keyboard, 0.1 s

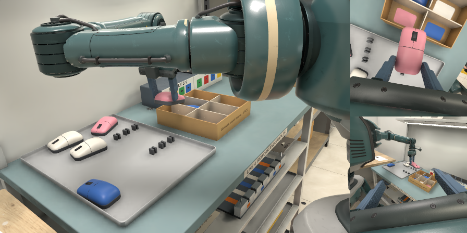R 568 132 747, -100 7 2, 0 -38 93, 110. L -51 301 820, 9 98 17, 87 0 -50, 57. Base. Camera 455, -3 41 91, 100 7 0

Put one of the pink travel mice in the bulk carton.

L> d15 w9 k1 q7 x5
